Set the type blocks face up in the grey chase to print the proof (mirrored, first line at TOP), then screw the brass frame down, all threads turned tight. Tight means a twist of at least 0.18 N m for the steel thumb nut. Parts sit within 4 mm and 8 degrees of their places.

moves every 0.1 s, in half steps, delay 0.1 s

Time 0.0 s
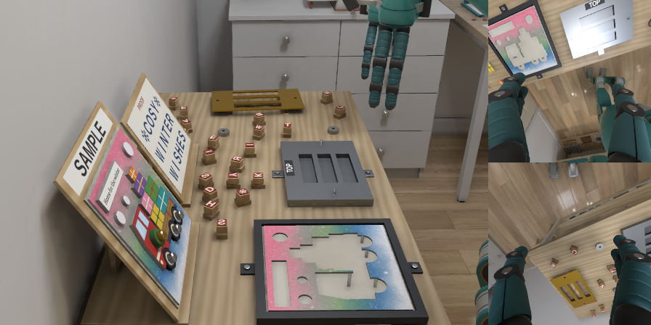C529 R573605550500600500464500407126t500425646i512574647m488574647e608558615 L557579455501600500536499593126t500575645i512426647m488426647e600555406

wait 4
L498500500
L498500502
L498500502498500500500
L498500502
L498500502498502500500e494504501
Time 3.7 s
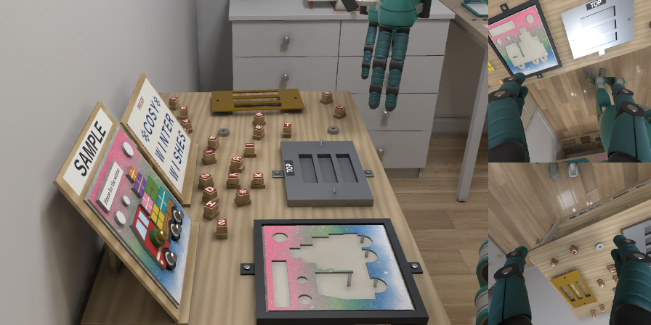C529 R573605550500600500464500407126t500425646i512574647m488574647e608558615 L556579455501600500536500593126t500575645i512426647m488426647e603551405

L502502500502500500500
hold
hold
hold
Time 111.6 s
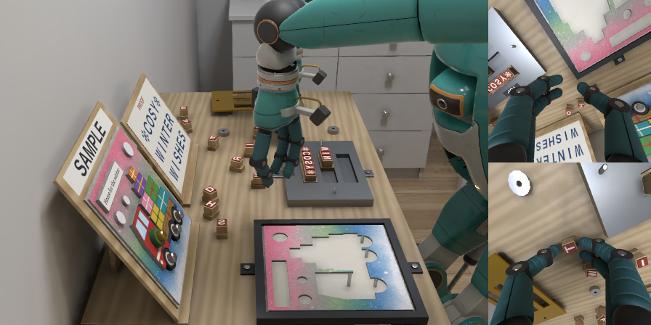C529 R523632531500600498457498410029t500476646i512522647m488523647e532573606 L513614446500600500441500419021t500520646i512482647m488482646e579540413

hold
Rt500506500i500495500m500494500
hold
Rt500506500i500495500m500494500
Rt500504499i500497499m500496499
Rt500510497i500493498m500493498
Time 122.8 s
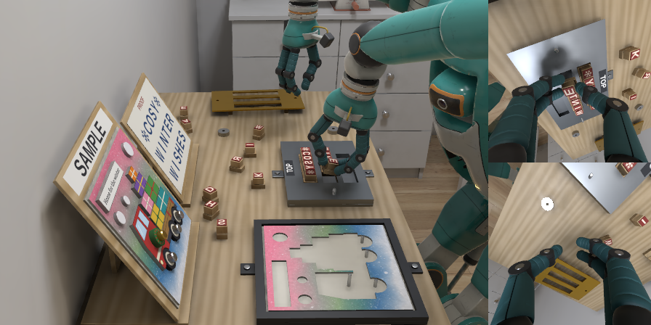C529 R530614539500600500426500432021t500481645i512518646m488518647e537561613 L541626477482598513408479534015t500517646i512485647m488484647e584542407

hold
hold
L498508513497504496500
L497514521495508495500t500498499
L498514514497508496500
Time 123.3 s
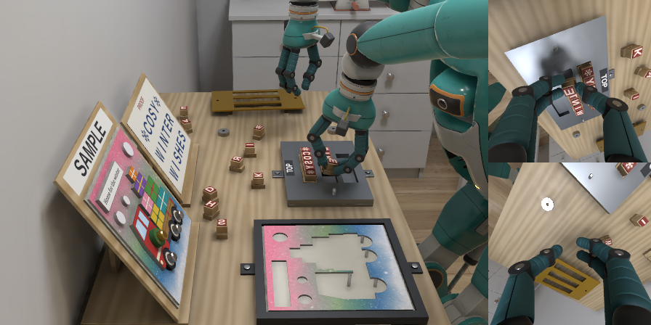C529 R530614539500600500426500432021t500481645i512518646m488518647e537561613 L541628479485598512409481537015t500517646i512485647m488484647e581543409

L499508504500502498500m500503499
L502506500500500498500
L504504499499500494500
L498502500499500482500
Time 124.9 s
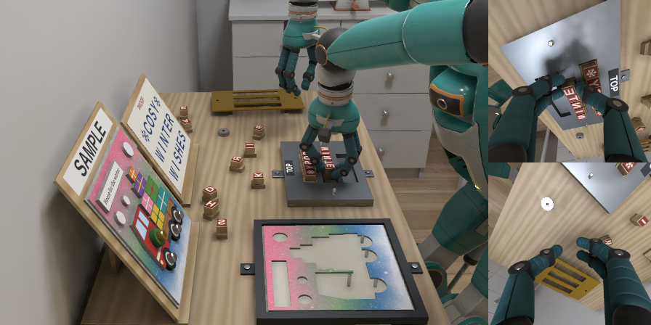C529 R530614539500600500426500432021t500481645i512518646m488518647e537561613 L540631480503599512408498538017t500518645i512484647m488484646e576546413

Lt500502500m500499499
hold
L500488500t500501500m500498501
L500468500e510480500
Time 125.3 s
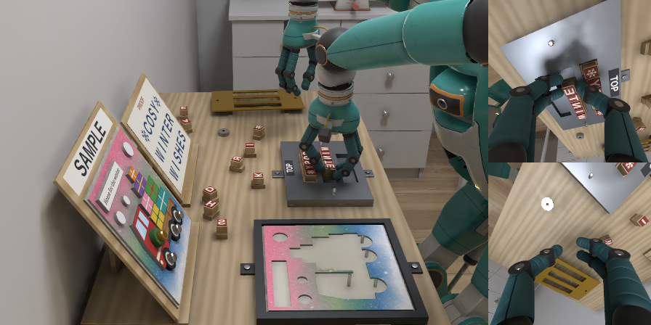C529 R530614539500600500426500432021t500481645i512518646m488518647e537561613 L540629480503599512408498538020t500519645i512482647m488483646e576546413

L489448504498502500500e507474507
L467432510496506501500e497474519
L432440520494514501500e473484543
Re502492500 L398470530492522503500e447500570
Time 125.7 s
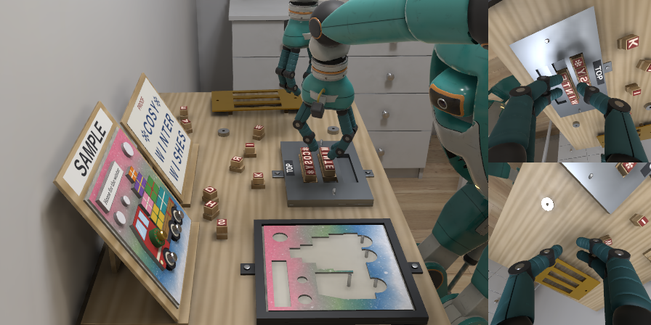C529 R530614539500600500426500432021t500481645i512518646m488518647e537561613 L532617482502600510410498543021t500519645i512482647m488482647e574541417

L378494535490526504500
L372500536490528504500
L384508534490526502500
L400518529490522504500
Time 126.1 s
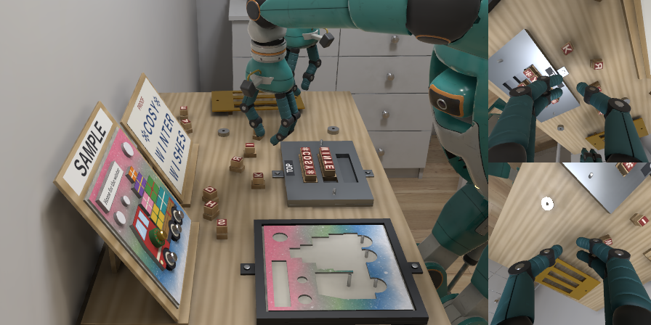C529 R530614539500600500426500433021t500481645i512518646m488518647e537559613 L506617489503600502420501560021t500519645i512482647m488482647e560547438

L428526520494516503500
L463532508496508503500
L488526500
hold
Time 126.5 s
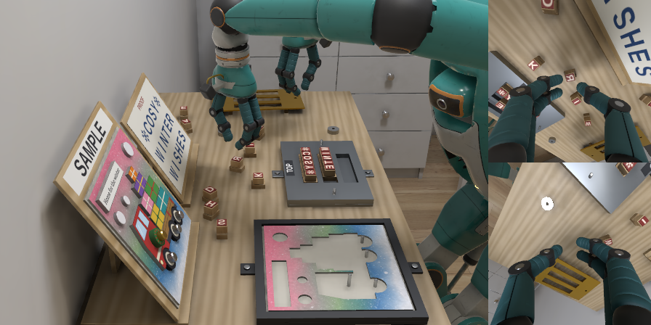C529 R530614539500600500426500432021t500481645i512518646m488518647e537559613 L496623492502600499425502566021t500519645i512482647m488482647e555554448

hold
hold
hold
hold
L498514500500504500500t500504500i500496500m500496500
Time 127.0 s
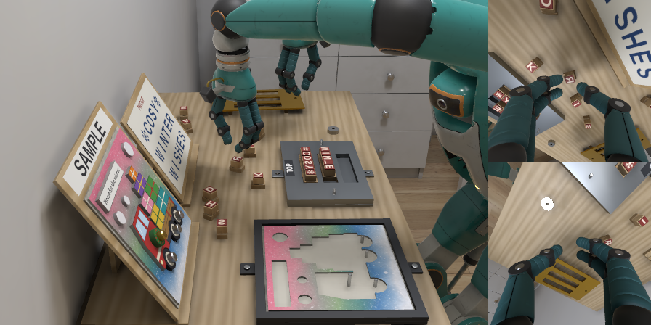C529 R530614539500600500426500432021t500481645i512518646m488518647e537560613 L496623492501600499425501566021t500519645i512482647m488482647e555554447

L496530501500506500500
L498538500500506500500
L498536498500504500500i500498500
L500530500
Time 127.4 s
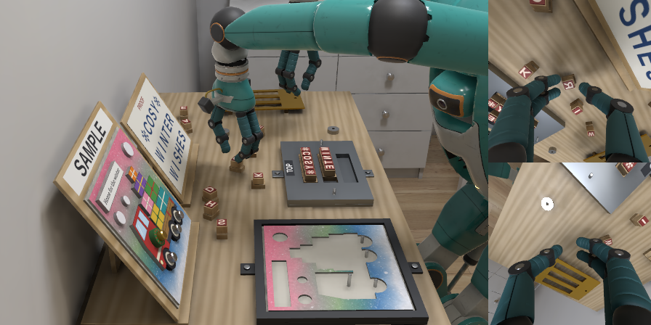C529 R530614539500600500426500433021t500481645i512518646m488518647e537560613 L496630492501600499428502569028t500523645i512478647m488478647e554557448

L500522500
hold
L500504500
hold
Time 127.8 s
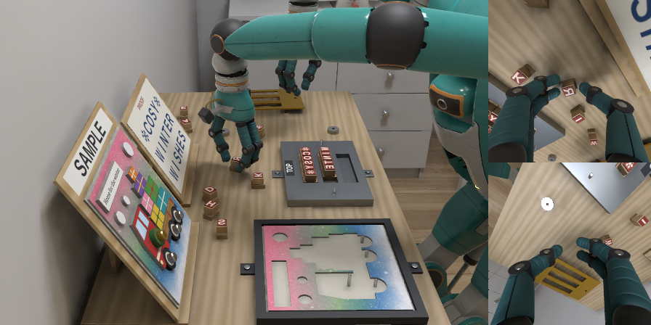C529 R530614539500600500426500433021t500481645i512518646m488518647e537559613 L496633492501600499428502569029t500523645i512478647m488478647e554559448

hold
Lt500495500i500506500m500506500
hold
Lt500495500
Lt500497499i500503499m500503499
Lt500490496i500508497m500508497
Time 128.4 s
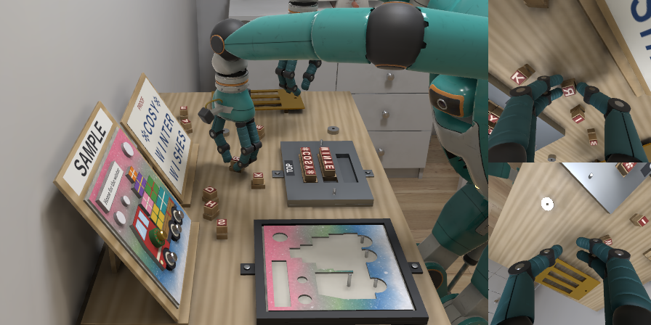C529 R530614539500600500426500432021t500481645i512518646m488518647e537560613 L496633492501600499428502569018t500518645i512483647m488483647e554559448

Lt500498499i500502499m500502499
Lt500496499i500503499m500505499
Lt500493498i500504499m500509497
L500488500t500490496i500506498m500510496
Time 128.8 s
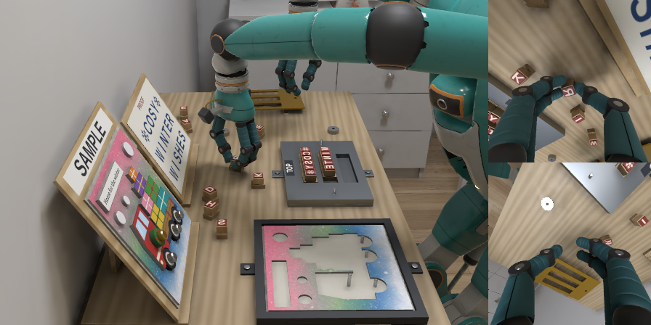C529 R530614539500600500426500432021t500481645i512518646m488518647e537560613 L496633492501600499428502569013t500515644i512488645m488484646e554559448

L500470500t500491497m500510497
L504448499t500494498i500502500m500508498
L511432496500498502500t500496499i500499501m500507498e512456490
Re500498502 L532436486501492504500t500498500i500497502m500507498e525444465
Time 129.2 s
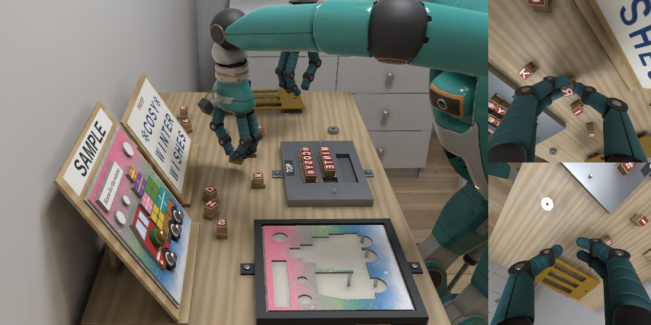C529 R530614539500600500426500433021t500481645i512518646m488518647e537559613 L497623492501600499427501569010t500514644i512492644m488483647e555553446

L562460473499482508500t500499500i500496501m500506498
L587482461500476510500t500501500i500496501m500505498
L602490456502474512500m500504499
L612498453502472512500i500497501m500503499
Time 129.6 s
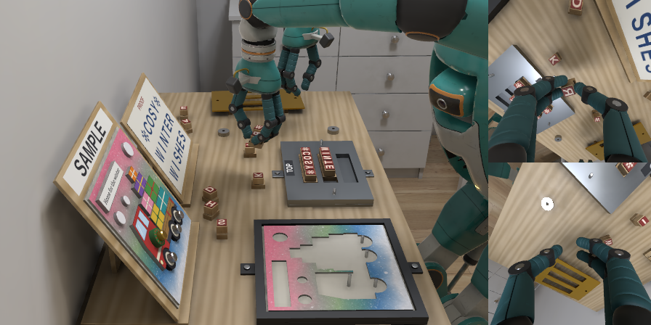C529 R530614539500600500426500432021t500481645i512518646m488518647e537559613 L511617485494600499419496558013t500516645i512488645m488484647e566541429

L618502452502470512500i500498501
L614506452504470511500t500497499i500500501m500503499e578472424
L593526462504476510500t500496499i500501500m500504499e559486443
L564546473503484506500
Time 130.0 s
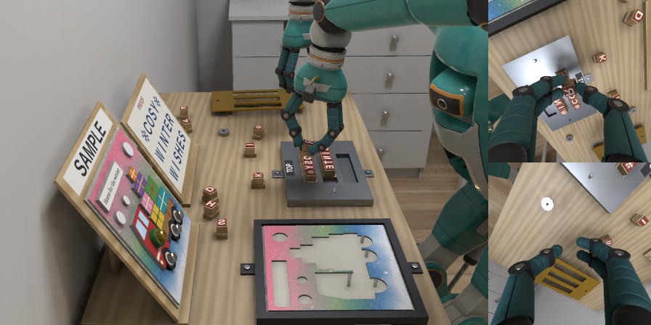C529 R530614539500600500426500432021t500481645i512518646m488518647e537559613 L537619474483598499409484537014t500516645i512487646m488484647e582536413

L532546486500492502500
L511536496t500499500m500504499
L502518502m500503499
Li500499500
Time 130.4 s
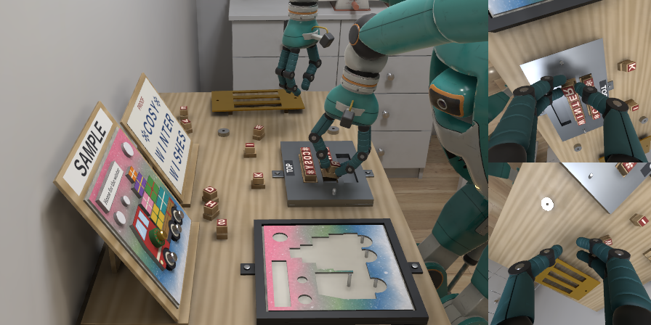C529 R530614539500600500426500433021t500481645i512518646m488518647e537559613 L541626472482598499407483534014t500516645i512487646m488484647e582539411

Lt500499500
L498500500m500502499
Li500499500
Lt500499499
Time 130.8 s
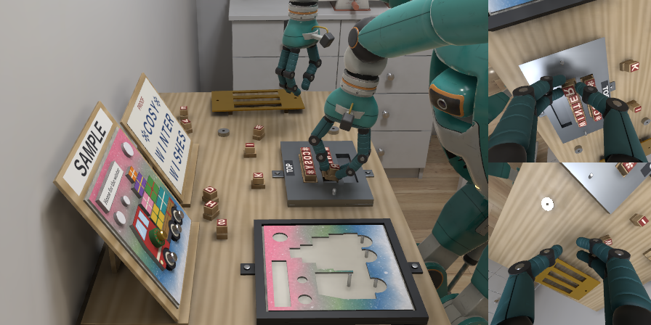C529 R530614539500600500426500433021t500481645i512518646m488518647e537559613 L541626472482598498407483534015t500517646i512486646m488484647e582539411

Lt500499500
hold
L500502502t500498499i500501500m500503499
L502504512500504502500
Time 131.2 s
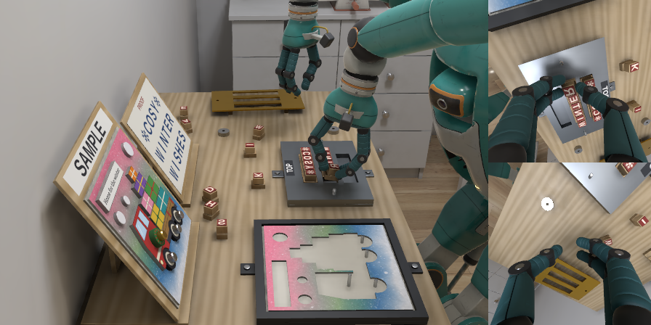C529 R530614539500600500426500432021t500481645i512518646m488518647e537559613 L541626472482598498407483534015t500517646i512486646m488484646e581539411

L503506520501506504500t500498499m500502500
L500506514
L497506505m500503500
L498506500m500503499
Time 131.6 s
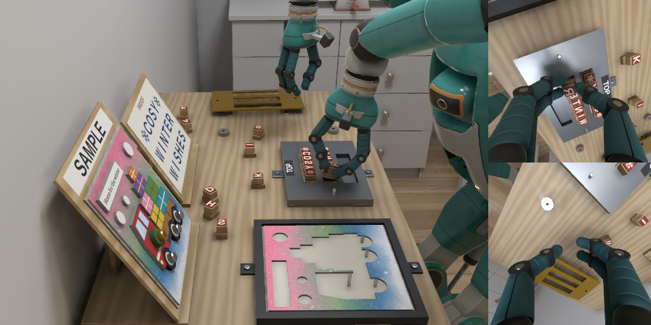C529 R530614539500600500426500432021t500481645i512518646m488518647e537559613 L541627475480598499409482537015t500517645i512487646m488484647e580539413

L500508500i500499500
L502506500500502498500t500499500
L502504500499502494500m500502499
L498502498499500484500
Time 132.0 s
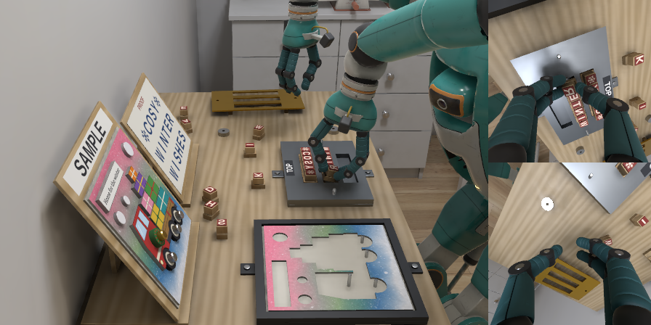C529 R530614539500600500426500432021t500481645i512518646m488518647e537559613 L541629475482598499409484537015t500517646i512486646m488485647e579540413

L494502499500500474500
L492504501500500478500
L496506501500500486500
L498504500
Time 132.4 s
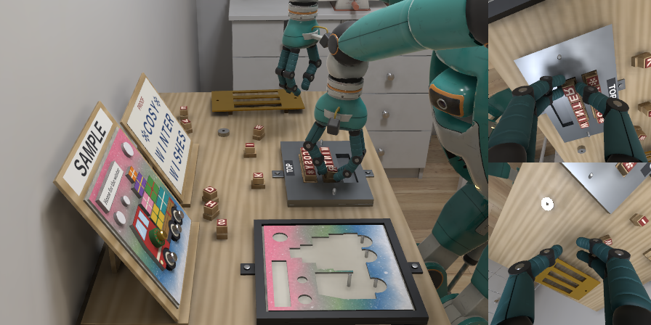C529 R530614539500600500426500433021t500481645i512518646m488518647e537559613 L540630475497600499407498537015t500517646i512486646m488485647e576542415

L500504500500500502500
hold
hold
hold
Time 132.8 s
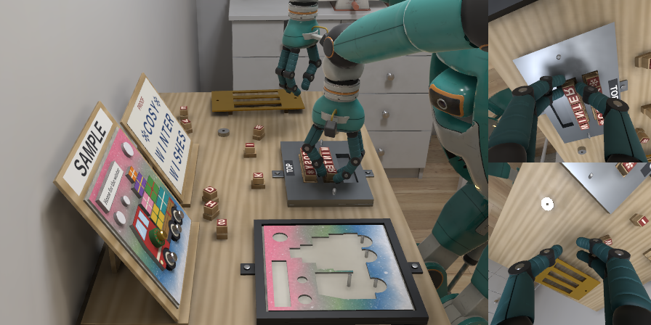C529 R530614539500600500426500432021t500481645i512518646m488518647e537559613 L540630475496600499407497537015t500517646i512486646m488485647e576542415

Rt500496500i500504500m500504500 Lt500499500m500501500
Lt500501500m500501500
Ri500504500 Lt500502500i500498500m500498500
Rm500502500 Lt500502500i500497500m500498500
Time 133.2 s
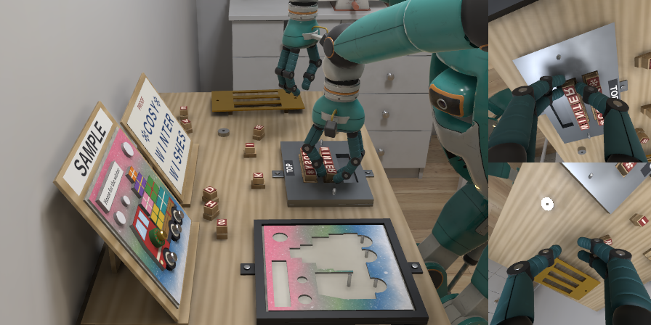C529 R530614539500600500426500432027t500477645i512521646m488521647e537559613 L540630475496600499407497537016t500518646i512486646m488484647e576542415

hold
Lm500498500
R491500495 L500490500m500499500e503492504
R474504488 L500472500e510482500
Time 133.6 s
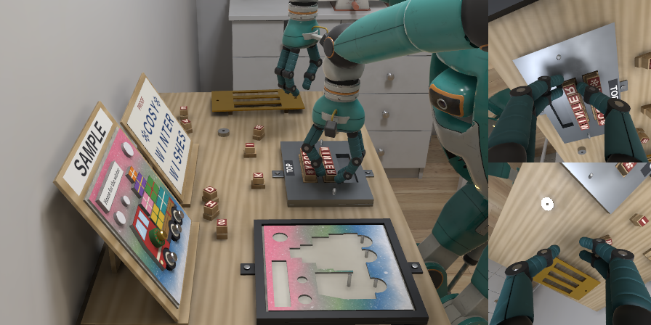C529 R529614538500600500426500433029t500477645i512523646m488522647e537559613 L540630475497600499407497537020t500519646i512483646m488482647e576541415

R450506478 L490452502e511480502
R428510468 L477434506500498498500i500499500e508476509
R419518465498500500500 L450438515502496498500e490482526
R423528466 L415458527501496496500e465496547
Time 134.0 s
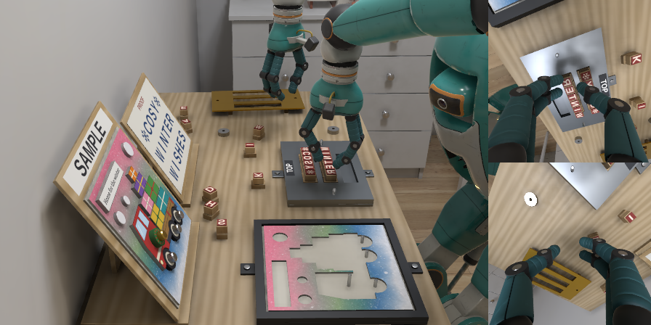C529 R515616532500600499426500433029t500477645i512523646m488522647e533562605 L535617477497600499407498536020t500519646i512482646m488482647e577537418

R445532477498500502500 L402478531501496496500
R472532489 L410490530502496498500
R491520495 L433494522502496500500
R500508498 L456494514
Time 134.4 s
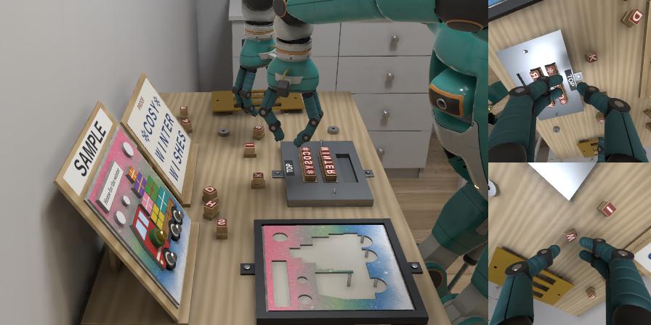C529 R508622529499600499426499433029t500477645i512523646m488523647e531566601 L516614483500600500406500533021t500519646i512482646m488482647e567540429

L477498506500498500500
hold
L498500500
hold
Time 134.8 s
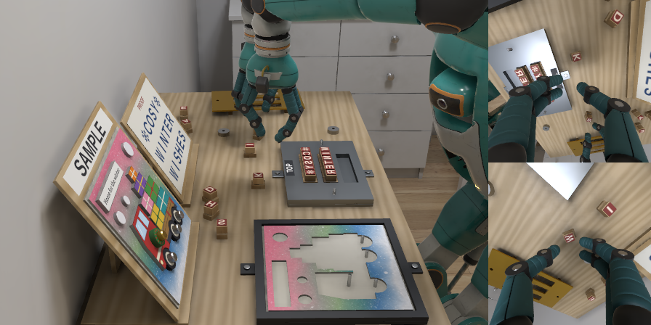C529 R508622529499600499426498433029t500477645i512523646m488523647e531566601 L513614484500600500405500532021t500519646i512482646m488482647e565541432

hold
hold
R500514500
R502530500
R502538500
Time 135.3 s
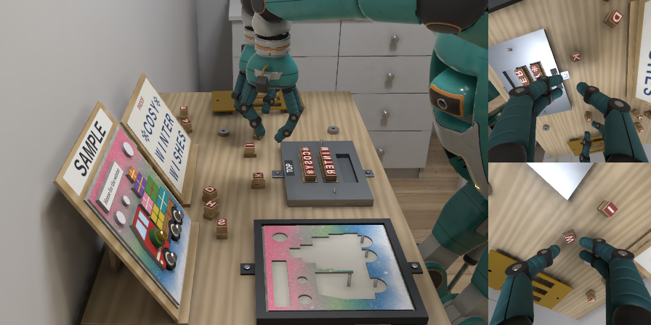C529 R508626529499600499426498433029t500477645i512523646m488523647e531567601 L513614484500600500405500532021t500519646i512482646m488482647e565541431

R500536498
R500530498
R500522500
hold
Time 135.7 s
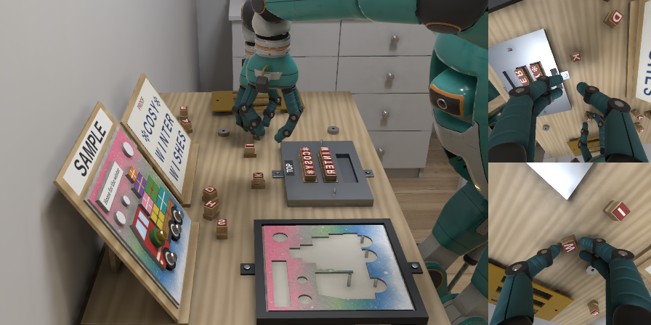C529 R508632528499600499426498433029t500477645i512523646m488523647e530571601 L513614484500600500405500532021t500519646i512482646m488482647e565541431

hold
hold
Rt500505500i500495500m500495500
hold
Rt500505500m500495500
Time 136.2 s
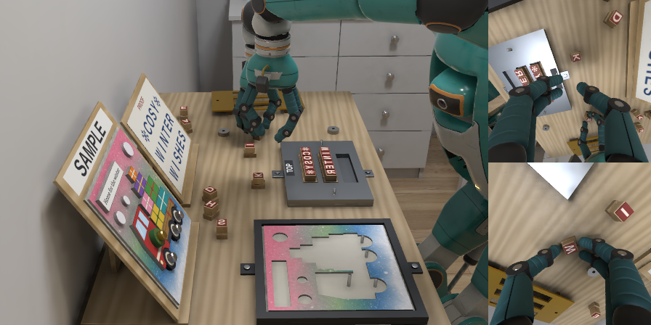C529 R508632529499600499426498433023t500480645i512520646m488520647e530571601 L513614484500600500405500532021t500519646i512482646m488482647e565541431

Rt500501500i500499500m500499500
Rt500507498i500495499m500495499
Rt500502500i500497500m500498500
Rt500506498i500496498m500495498
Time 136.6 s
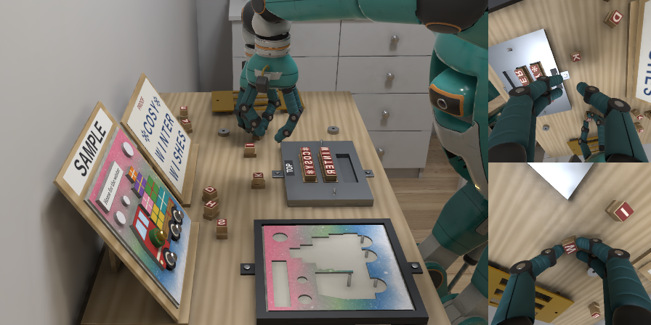C529 R508632529499600499426498433015t500484645i512517646m488515646e530571601 L513614484500600500405500532021t500519646i512482646m488482647e565541431

Rt500509496i500492497m500492497
R500490500t500511496i500492497 L501500492
R500472500t500508497 L500500478
R502452500500496500500i500491497m500498500 L500500462
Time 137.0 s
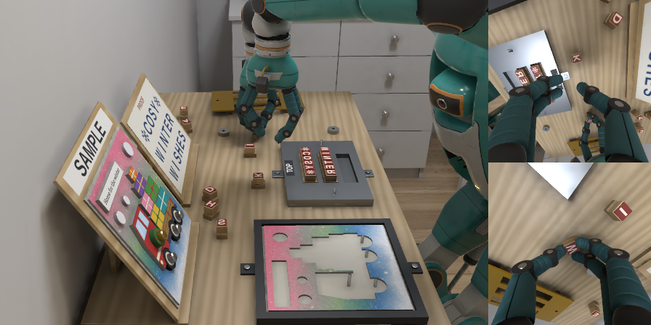C529 R508628529499600499426498432009t500487644i512517646m488509644e530570601 L513614481500600500405500532021t500519646i512482646m488482647e566541430

R506434497500492500500t500505498i500492498m500500501 L499500449
R520436484500474502500t500504499i500493498m500501501 L500500451
R539458469503446506500t500503499i500494498 L500500464
R554480458503426508500t500502500i500495499m500502501e495484472 L501502480
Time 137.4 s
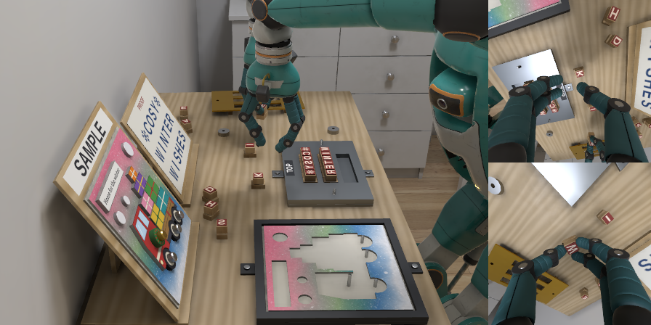C529 R514617524497600499449497414010t500486644i512517646m488510645e530565599 L513614472500600501405500532021t500519646i512482646m488482647e569542424

R559492455505418507500t500501500i500496499e494486465
R559500455505418507500t500499500m500503500
R559502453505416507500t500499500i500497499m500503500 L500500500
R559500453508418509500
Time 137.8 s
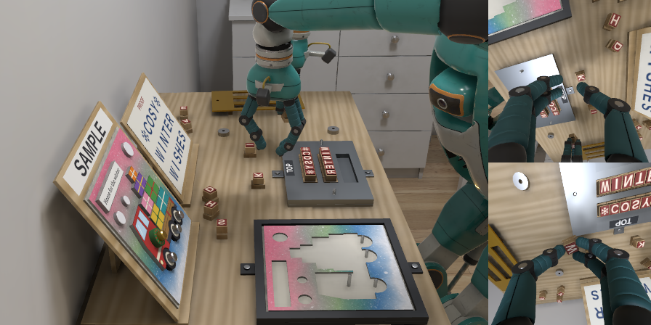C529 R525617515492600499502499400013t500484645i512517646m488512645e529563591 L513614471500600500405500532021t500519646i512482646m488482647e569542423

R559500453510418509500t500501500
R559500453511418506500t500504499i500496499m500498500
R559500453511418506500t500506498i500495498e500490439
R559500453511418506500e503486437
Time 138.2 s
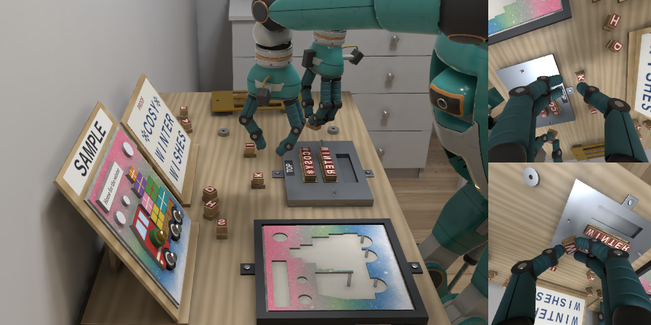C529 R539617504486599500565509425012t500485645i512517646m488512645e528562578 L513614471500600500405500532021t500519646i512482646m488482647e570542423

R559500453514418508500t500504499i500495499
R552514461511428506500t500502499i500496499
R540538471509448505500t500501500m500501501
R523548482507468503500t500501500i500497499
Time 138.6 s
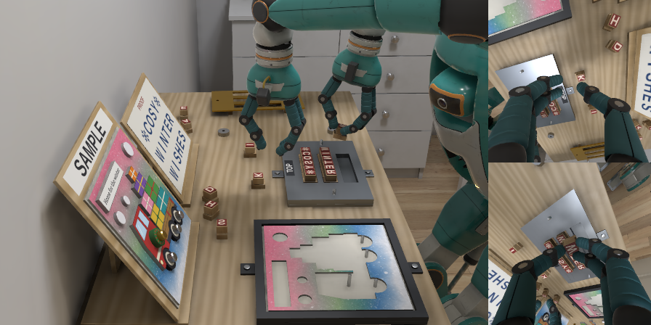C529 R549620497482598500590517461012t500485645i512517646m488512646e529563565 L513614471500600500405500532021t500519646i512482646m488482647e570542423

R511540492502486502500t500500501m500502500
R502524498500496500500i500498500m500502500
hold
Rt500501499
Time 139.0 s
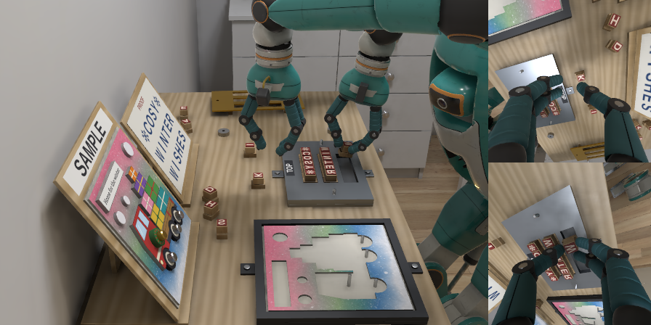C529 R550626496481598500593518468014t500484646i512517647m488514646e529566563 L513614471500600500405500532021t500519646i512482646m488482647e570542423

hold
Rt500500499
hold
hold
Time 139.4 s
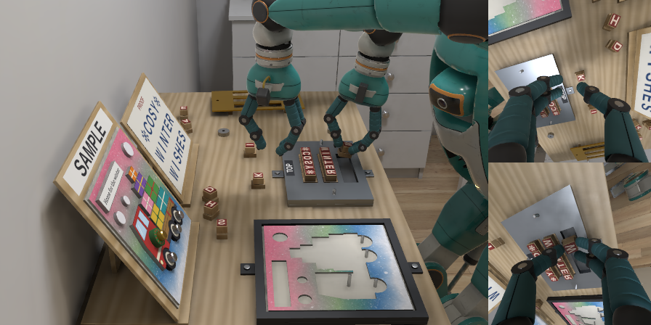C529 R550626496481598500593518467015t500483645i512517647m488514646e529566563 L513614471500600500405500532021t500519646i512482646m488482647e570542423

R498502511496502501500
R497506519494502501500t500502499
R498508514t500503499i500498499m500499500
R499508504
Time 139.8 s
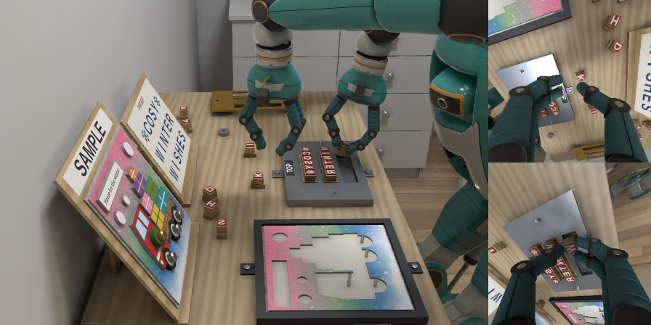C529 R550627499481598498592518466014t500484645i512517647m488514646e528567567 L513614471500600500405500532021t500519646i512482646m488482647e570542423

R502508498500500498500i500497499
R502504498499500494500
R498502500499500482500
R492502501499500472500
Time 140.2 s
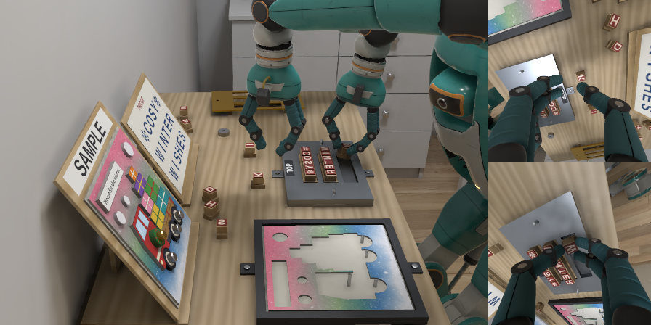C529 R550628498490599497594509466014t500484645i512517647m488513646e528569568 L513614471500600500405500532021t500519646i512482646m488482647e570542423

R492504503500500478500
R494506503500500488500t500501500i500498499
R498506502
R500506502m500501500
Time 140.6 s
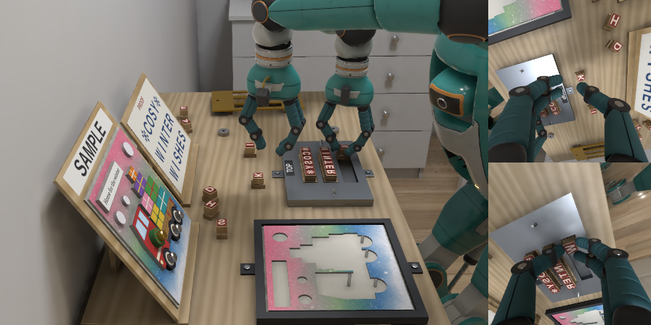C529 R549629499498600497594500466014t500484645i512517646m488513646e528572572 L513614471500600500405500532021t500519646i512482646m488482647e570542423

R500504502500500502500
hold
hold
hold
Rt500501500i500499500 Lt500504500i500496501m500496500
